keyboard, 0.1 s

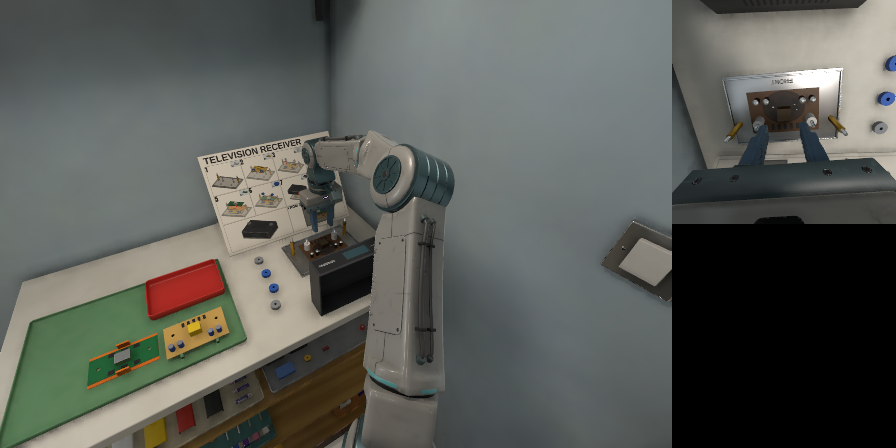R -39 536 697, 1 100 1, -84 1 -54, 41. Base. Camera 1484, 0 61 79, 100 0 0

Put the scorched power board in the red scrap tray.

> f13
